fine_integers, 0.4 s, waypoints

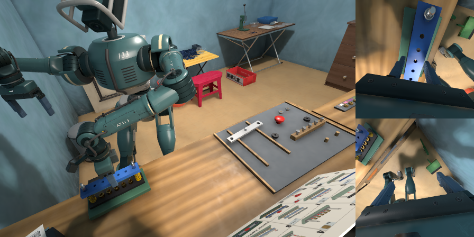R 329 -255 310, 0 0 -100, 0 -100 0, 110. L 471 29 101, 1 -1 -100, -86 -50 0, 49. Base. Camera 826 359 623, -79 -13 -60, -7 99 -13
32939,-25477,30997,31415,7,7,11000,47125,2888,10129,27175,-15627,268,4878,0,0,0

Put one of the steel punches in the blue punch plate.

32934,-25471,30999,31414,7,5,11000,46718,4151,15426,27175,-15626,258,4878,-10,24,1
